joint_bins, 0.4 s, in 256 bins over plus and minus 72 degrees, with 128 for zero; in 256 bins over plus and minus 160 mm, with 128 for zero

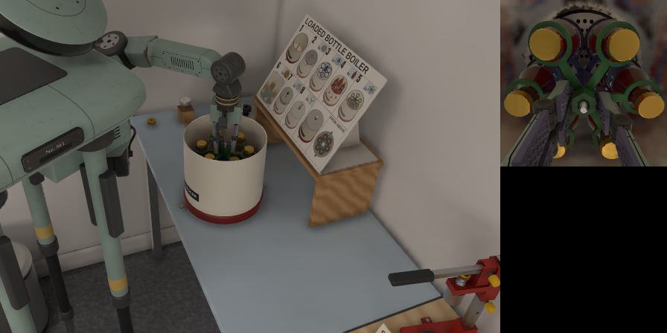R joints -47 104 70 129 67 97 64, 548 -120 936, 0 1 -100, 50 -86 0, 30. Torso joints 610. Base. Camera -390 -830 1810, 65 43 -63, 59 -81 6

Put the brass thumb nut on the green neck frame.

128 129 126 127 127 129 128 84 128 128 128 128
